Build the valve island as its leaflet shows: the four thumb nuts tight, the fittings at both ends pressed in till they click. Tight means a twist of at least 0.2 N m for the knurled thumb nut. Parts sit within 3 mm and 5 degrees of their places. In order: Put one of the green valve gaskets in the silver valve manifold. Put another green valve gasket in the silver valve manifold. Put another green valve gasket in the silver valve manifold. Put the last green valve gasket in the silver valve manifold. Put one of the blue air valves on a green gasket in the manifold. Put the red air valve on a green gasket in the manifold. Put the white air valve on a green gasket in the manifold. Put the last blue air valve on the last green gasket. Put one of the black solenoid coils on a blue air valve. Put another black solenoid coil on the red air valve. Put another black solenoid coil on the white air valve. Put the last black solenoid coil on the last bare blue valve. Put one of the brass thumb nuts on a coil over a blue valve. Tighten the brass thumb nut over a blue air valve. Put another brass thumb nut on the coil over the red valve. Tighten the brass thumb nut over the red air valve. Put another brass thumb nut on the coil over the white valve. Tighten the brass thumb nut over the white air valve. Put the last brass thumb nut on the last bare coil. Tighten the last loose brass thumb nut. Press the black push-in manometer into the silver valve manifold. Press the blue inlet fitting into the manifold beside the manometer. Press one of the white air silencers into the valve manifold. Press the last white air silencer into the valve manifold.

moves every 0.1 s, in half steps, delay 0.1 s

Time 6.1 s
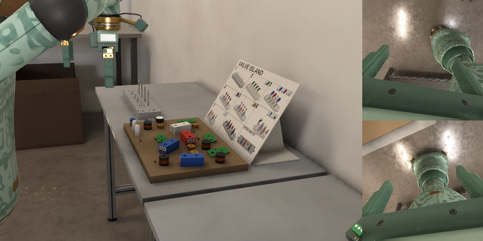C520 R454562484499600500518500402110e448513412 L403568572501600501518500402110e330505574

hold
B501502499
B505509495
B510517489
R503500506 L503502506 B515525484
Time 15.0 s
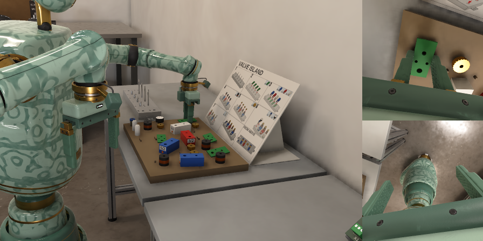C520 R454590431499600500445500416110e405552381 L509627605500600499537499407031e447571643

L483426522
L465432553500502500500
L447448580
L436458594
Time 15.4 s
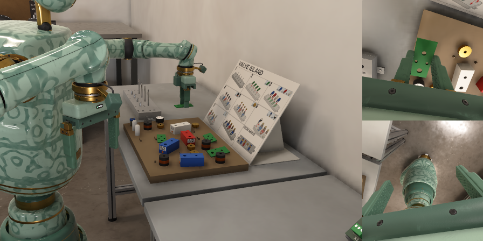C520 R454590431499600500445500416110e405552381 L502613616501600499536499407031e437564650

L433464597501502503500
L432468599
L430474602502502501500
L429482604500502500500
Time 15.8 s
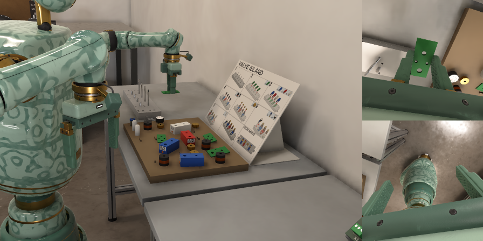C520 R454590431499600501445500416110e405552381 L487607637501600500535499406031e417558656

L429488604499502502500
L430492602
L430494602502502501500
L430496602e438490495
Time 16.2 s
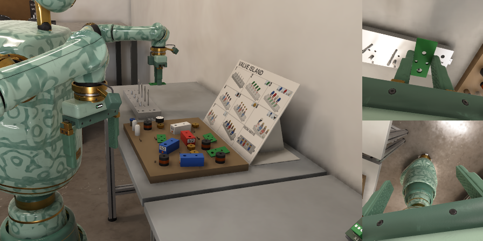C520 R454590431499600501445500416110e405552381 L471605660500600499533499406031e399552657

L431494601e447496494
L433494602500502500500e458500494
L433496602
L436498594502502501500
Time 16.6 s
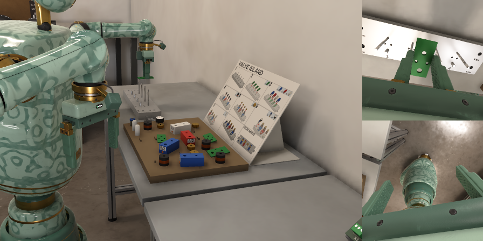C520 R454590431499600501445500416110e405552381 L456604682501600498532498405031e389552656

L443500582
L463508557
L480516530
L493512510
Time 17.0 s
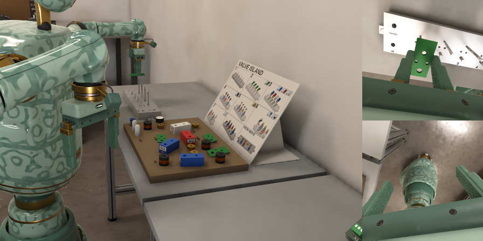C520 R454590431499600500445500416110e405552381 L447606695500600499532499405031e387552655

hold
hold
hold
hold
L502498501
